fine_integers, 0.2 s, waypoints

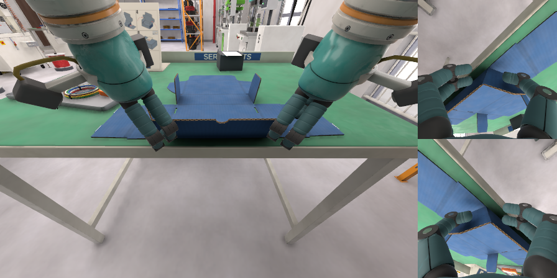R 403 -146 48, 29 1 -96, -72 66 -21, 48, tips 0 -33 130, 12 32 131, -12 32 131. L 397 105 49, 29 -1 -96, 70 68 21, 48, tips 0 33 130, 12 -32 131, -12 -32 131. Base. Head 0 40. Camera 192 0 195, 77 0 -64, 0 -100 0
40281,-14570,4791,-11864,26144,-1662,4794,0,-3308,12971,1151,3197,13084,-1152,3196,13112,39741,10458,4913,11498,26223,1594,4797,0,3303,12986,1151,-3192,13100,-1152,-3216,13100,0,0,0,20,6967

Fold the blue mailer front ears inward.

40986,-14065,4437,-13240,25504,-1914,4343,0,-3042,12995,1152,2955,13095,-1152,2954,13123,40410,10067,4584,12953,25562,1829,4367,0,3149,13020,1151,-2959,13110,-1151,-2975,13110,15,-6,0,39,6967
